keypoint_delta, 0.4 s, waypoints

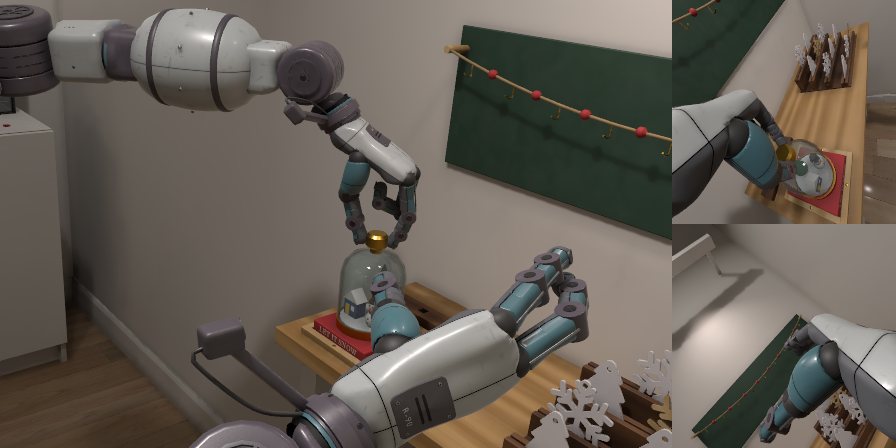R 126 240 526, 28 -12 95, 90 -30 -30, 119, tips 21 -14 152, 30 130 154, 6 130 155. L 91 380 974, 2 100 1, -98 1 19, 14, tips 23 -34 153, 23 -81 154, 9 -56 79. Camera 557, 3 35 93, 100 -8 0

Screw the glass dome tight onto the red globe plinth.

R500500500500500500500501500 L501499502517500501483500489t501464486i507534486m500500500
